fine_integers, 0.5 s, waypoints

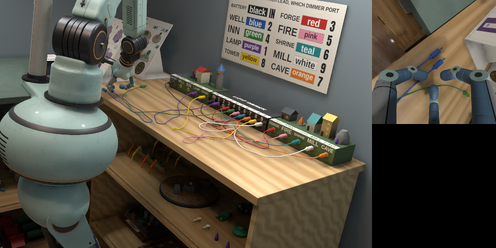R 303 434 37, 1 57 -82, 87 40 29, 27, tips 0 -22 132, 19 11 132, -18 10 133. Base. Camera -437 -1158 539, 54 77 -34, 84 -54 11
30313,43417,3668,-13803,-23732,-7543,2671,0,-2164,13226,1859,1056,13224,-1828,1042,13269,0,0,0

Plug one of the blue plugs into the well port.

30504,44917,3139,-13815,-23702,-7575,2685,0,-2161,13225,1867,1056,13217,-1825,1100,13217,2,1,-1
